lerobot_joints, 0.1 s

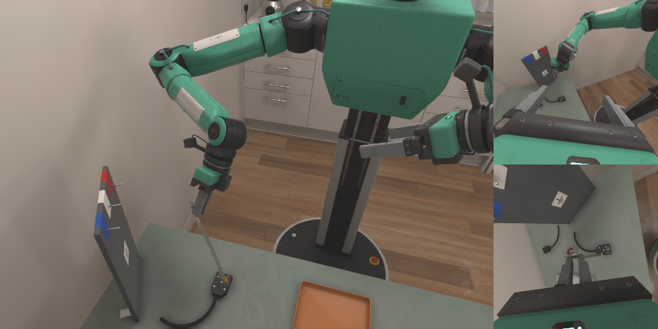R joints 59 61 -72 119 -137 83 -30, 580 -335 301, 47 -19 -86, -88 -2 -47, 11. L joints 61 27 -35 105 -72 87 -46, 523 28 577, -21 -83 -52, -91 36 -19, 110. Torso joints 842. Camera 1051 -10 924, -70 -29 -65, -39 92 0
{"right_j1.pos": 58.8, "right_j2.pos": 60.7, "right_j3.pos": -71.8, "right_j4.pos": 118.7, "right_j5.pos": -137.4, "right_j6.pos": 82.9, "right_j7.pos": -30.2, "right_grip.pos": 10, "left_j1.pos": 60.8, "left_j2.pos": 26.7, "left_j3.pos": -34.6, "left_j4.pos": 105.0, "left_j5.pos": -72.5, "left_j6.pos": 86.7, "left_j7.pos": -45.9, "left_grip.pos": 100, "t1.pos": 841.6}

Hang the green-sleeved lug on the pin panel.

{"right_j1.pos": 60.7, "right_j2.pos": 65.5, "right_j3.pos": -72.8, "right_j4.pos": 119.6, "right_j5.pos": -138.2, "right_j6.pos": 83.6, "right_j7.pos": -40.1, "right_grip.pos": 0, "left_j1.pos": 60.8, "left_j2.pos": 26.7, "left_j3.pos": -34.6, "left_j4.pos": 105.0, "left_j5.pos": -72.5, "left_j6.pos": 86.7, "left_j7.pos": -45.8, "left_grip.pos": 100, "t1.pos": 841.6}
